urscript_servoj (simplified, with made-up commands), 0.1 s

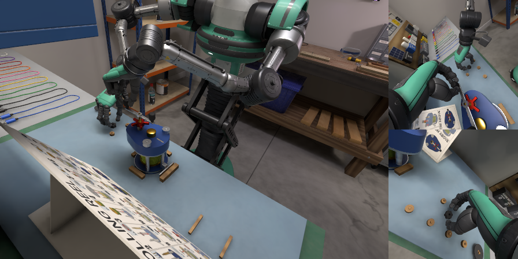R joints 66 64 -91 114 28 -51 69, 478 -216 47, 3 -1 -100, 100 8 3, 34, tips 15 23 124, 24 71 125, 7 71 125, -10 40 66, -22 39 59. L joints 63 8 -45 73 73 -84 -42, 519 -69 212, 0 -3 -100, 0 100 -3, 10, tips 16 -34 124, 24 -59 125, 6 -61 125, -10 -41 57, -22 -41 52. Torso joints 290. Base. Camera 857 358 525, -70 -38 -60, -56 82 12
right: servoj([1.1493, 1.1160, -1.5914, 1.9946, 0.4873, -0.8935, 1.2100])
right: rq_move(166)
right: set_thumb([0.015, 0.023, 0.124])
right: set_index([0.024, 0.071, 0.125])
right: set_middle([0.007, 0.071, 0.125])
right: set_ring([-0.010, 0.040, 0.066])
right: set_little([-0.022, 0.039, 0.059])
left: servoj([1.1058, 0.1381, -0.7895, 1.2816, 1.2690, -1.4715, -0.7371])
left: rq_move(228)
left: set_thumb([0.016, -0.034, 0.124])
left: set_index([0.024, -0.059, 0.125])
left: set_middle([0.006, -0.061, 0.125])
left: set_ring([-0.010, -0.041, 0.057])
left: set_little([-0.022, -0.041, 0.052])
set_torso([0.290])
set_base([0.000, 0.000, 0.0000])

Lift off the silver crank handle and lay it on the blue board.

right: rq_move(167)
right: set_index([0.024, 0.070, 0.125])
right: set_ring([-0.010, 0.040, 0.065])
left: servoj([1.1168, 0.1363, -0.7854, 1.2869, 1.2721, -1.4836, -0.7254])
left: rq_move(255)
left: set_thumb([0.017, -0.046, 0.120])
left: set_index([0.022, -0.053, 0.123])
left: set_middle([0.006, -0.055, 0.123])
left: set_little([-0.021, -0.042, 0.051])
